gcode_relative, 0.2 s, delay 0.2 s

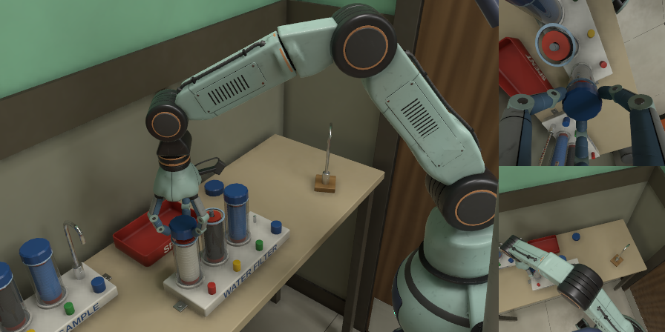R 499 164 1005, 0 0 -100, -24 97 0, 50, tips 0 -33 146, 30 17 146, -28 16 146. Base. Camera 125 817 1619, 27 -80 -54, -95 -31 -2

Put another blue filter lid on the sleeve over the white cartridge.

G91 G1 X0.7 Y0.4 Z-0.3 A0.0 B0.0 C0.0 S35.3
